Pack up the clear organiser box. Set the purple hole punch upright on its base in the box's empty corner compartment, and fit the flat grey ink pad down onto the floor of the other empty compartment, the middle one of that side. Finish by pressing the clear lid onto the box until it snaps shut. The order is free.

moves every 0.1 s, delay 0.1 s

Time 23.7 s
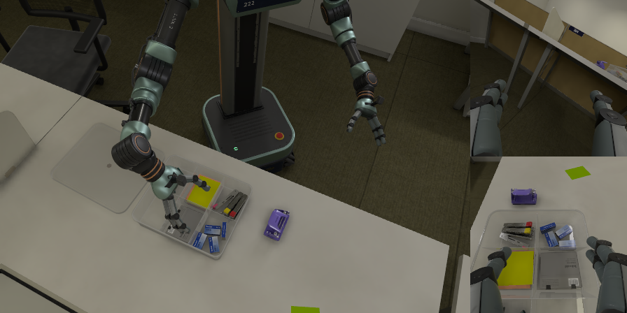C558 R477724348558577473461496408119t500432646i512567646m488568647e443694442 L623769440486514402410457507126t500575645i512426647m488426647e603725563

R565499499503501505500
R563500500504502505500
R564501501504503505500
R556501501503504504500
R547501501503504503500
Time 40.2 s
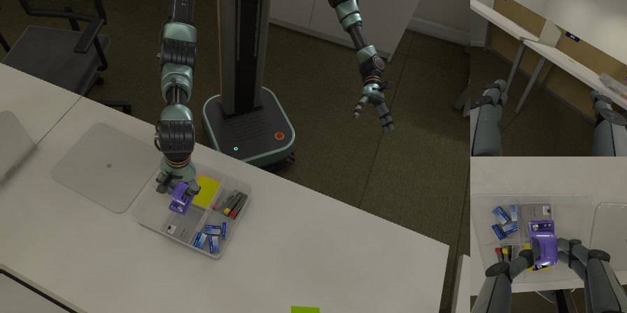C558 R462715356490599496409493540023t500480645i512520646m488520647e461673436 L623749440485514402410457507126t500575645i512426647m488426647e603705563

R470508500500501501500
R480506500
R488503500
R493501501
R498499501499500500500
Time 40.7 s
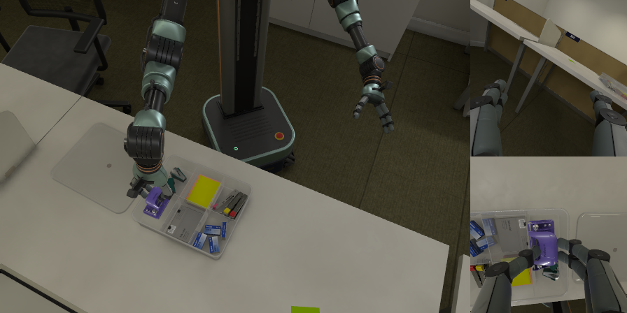C558 R446719356489599496409492541023t500480645i512520646m488520647e453671437 L623749440486514402410457507126t500575645i512426647m488426647e603705563

hold
hold
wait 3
R501498502
hold
hold
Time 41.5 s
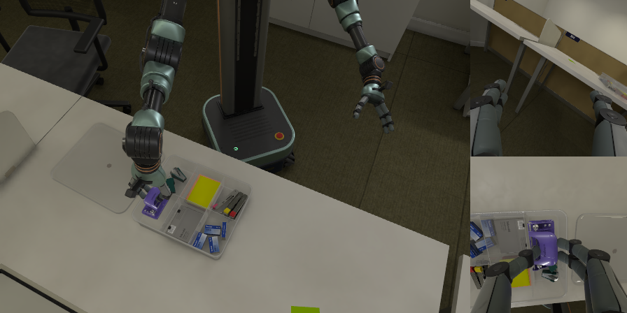C558 R446720356489599495409492541023t500480645i512520646m488520647e452672437 L623749440486514402410457507126t500575645i512426647m488426647e603705563

hold
R500502501
R500507501
R500514501
R500519501
R500523501
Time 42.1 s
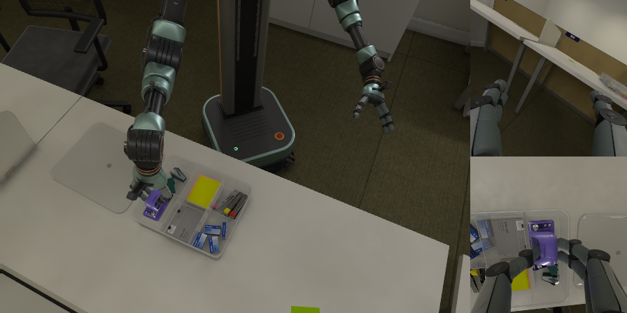C558 R446724356489599496409492542023t500480645i512520646m488520647e453672438 L623749440486514402410457507126t500575645i512426647m488426647e603705563

R500524501
R500523501
R500520501
R501515501
R501509501
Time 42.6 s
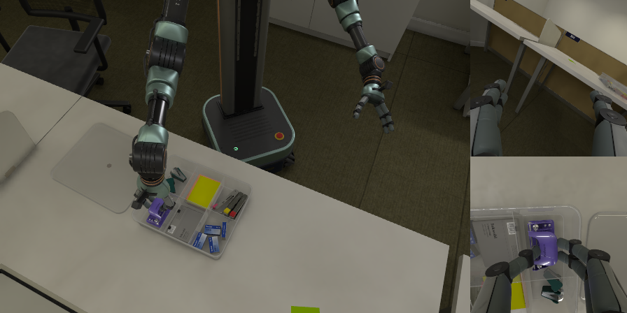C558 R446736356489599496409492542023t500480645i512520646m488520647e455673438 L623749440486514402410457507126t500575645i512426647m488426647e603705563

R500504501
hold
R500499502
hold
hold
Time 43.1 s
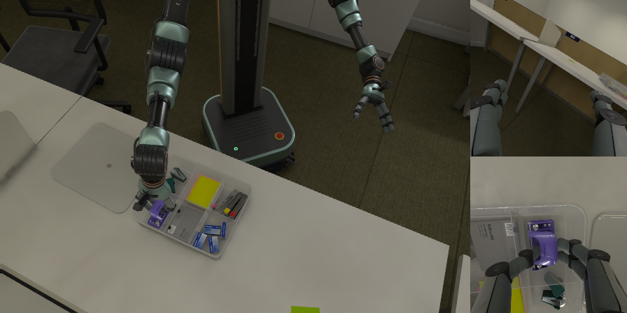C558 R446738356489599495409492542023t500480645i512520646m488520647e456673438 L623749440486514402410457507126t500575645i512426647m488426647e603705563

Rt500510497
Rt500505499i500496499m500496499
Rt500499500i500501500m500501500
Rt500498500i500502500m500502500
Rt500497500i500503500m500503500
Ri500503500m500503500
Rt500498500i500502500
Rm500503500
Rt500497500i500502500m500503500
Rm500504500
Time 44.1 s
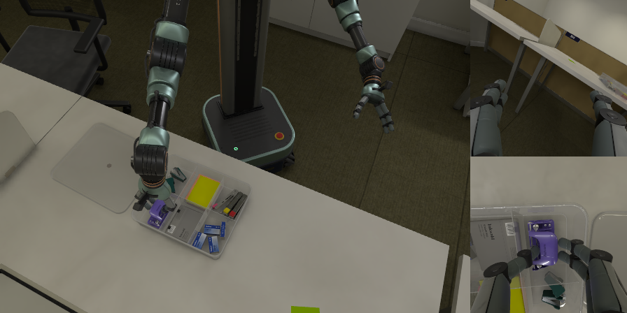C558 R446738356489599495409492542028t500478645i512523647m488522647e455673438 L623749440486514402410457507126t500575645i512426647m488426647e603705563

Rt500496500
hold
Rt500495500i500503500m500505500
Rt500495501m500505501
Rm500506501
